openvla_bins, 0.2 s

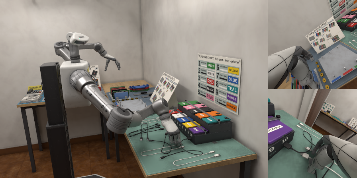R 238 311 1262, 17 94 30, 29 24 -93, 7, tips 17 34 122, 18 67 124, 7 47 81, -11 43 71. L -195 -178 2007, 5 97 24, -97 11 -22, 104, tips 9 10 133, 25 -112 135, 6 -113 135, -11 -113 131. Base. Camera 633, -5 -97 -24

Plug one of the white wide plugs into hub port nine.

129 132 129 128 127 126 17 128 128 128 128 128 128 128 128 128 128 128 128 128 128 128 128 128 128 255 128 128 128 128 128 128 128 128 128 128 128 128 128 128 128
